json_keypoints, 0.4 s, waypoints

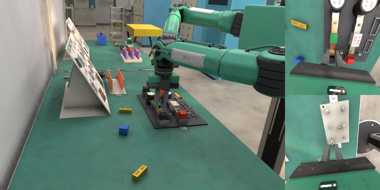R 469 -248 843, 0 0 -100, -100 -4 0, 18. L 601 89 864, 1 0 -100, -100 10 -1, 18. Base. Camera 863 861 1229, -22 -90 -38, -97 22 4
{"right": {"points": [468.4, -248.1, 962.7, 487.6, -247.5, 842.7, 449.6, -249.1, 842.6]}, "left": {"points": [600.3, 89.9, 984.1, 581.9, 91.3, 864.0, 620.1, 87.6, 864.2]}, "base": [0.0, 0.0, 0.000]}

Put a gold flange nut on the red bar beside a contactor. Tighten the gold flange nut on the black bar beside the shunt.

{"right": {"points": [467.5, -248.3, 943.2, 487.1, -247.7, 823.3, 449.1, -249.5, 823.1]}, "left": {"points": [600.4, 89.8, 973.8, 582.0, 91.1, 853.7, 620.1, 87.7, 853.9]}, "base": [0.1, 0.0, 0.000]}
